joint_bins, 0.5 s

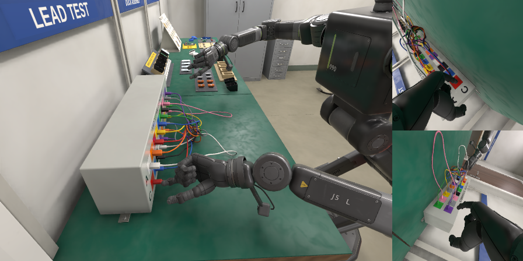R joints 72 75 -75 113 83 -11 -80, 567 -261 151, 94 -1 -34, 1 100 0, 39, tips 15 21 124, 29 110 121, 6 40 64, -10 37 59, -22 37 55. L joints 35 55 -37 103 26 -27 -62, 623 321 61, 92 36 -17, -30 91 29, 34, tips 15 -21 124, 18 -99 126, 5 -40 64, -10 -38 58, -22 -38 54. Torso joints 222. Base. Camera 572 623 431, -2 -83 -56, -100 4 -2

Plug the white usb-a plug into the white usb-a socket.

128 128 128 128 128 128 128 103 128 128 128 128 128 128 128 128 128 128 128 128 128 128 128 128 128 128 128 128 128 128 101 128 128 128 131 118 125 128 128 128 128 128 128 128 128 128 128 128 128 128
